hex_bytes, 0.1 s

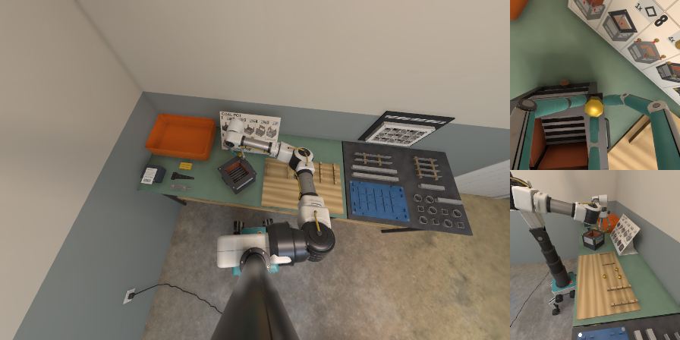R -103 1021 541, 0 100 0, 100 0 3, 29, tips 0 -22 199, 17 10 199, -19 10 200. Base. Camera 1974, 0 92 39, 100 0 0

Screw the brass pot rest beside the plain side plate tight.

800800800800800800CD28007EB7FF8108028007EF80E7FE800800800
